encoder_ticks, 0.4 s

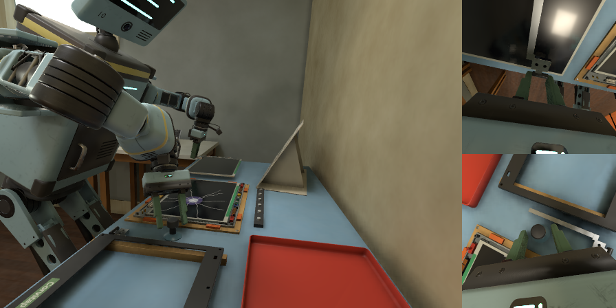R joints 113 35 -117 126 53 -100 151, 421 -235 31, 33 -47 -82, -81 -58 1, 48. L joints 91 75 -77 134 87 -92 59, 311 320 78, -21 0 -98, 1 -100 0, 29. Torso joints 408. Base. Camera 624 -767 311, -13 97 -19, 99 14 5
3333,2447,719,3478,2649,913,3766,48,3081,2899,1173,3570,3041,997,2721,29,408,0,0,2048

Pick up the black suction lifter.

3334,2447,696,3463,2636,938,3766,48,3080,2899,1172,3569,3040,998,2721,0,408,0,0,2048
